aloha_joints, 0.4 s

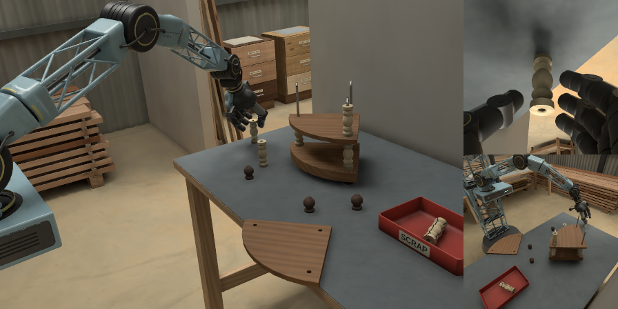R joints -17 64 9 58 -13 29 -82, 1010 372 87, 46 18 -87, -36 93 0, 42, tips 0 -34 176, 30 31 178, 0 32 178, -30 31 178. Torso joints 475. Base. Camera 33 -1014 684, 49 78 -39, 82 -56 -10
[-0.304, 1.125, 0.149, 1.006, -0.233, 0.505, -1.432, 0.28, 0.000, -0.034, 0.176, 0.030, 0.031, 0.178, 0.000, 0.032, 0.178, -0.030, 0.031, 0.178, 0.475, 0.000, 0.000, 0.000]

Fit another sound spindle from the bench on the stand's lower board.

[-0.304, 1.124, 0.148, 1.007, -0.233, 0.502, -1.432, 0.17, 0.000, -0.024, 0.176, 0.030, 0.023, 0.178, 0.000, 0.023, 0.178, -0.030, 0.023, 0.178, 0.475, 0.000, 0.000, 0.000]
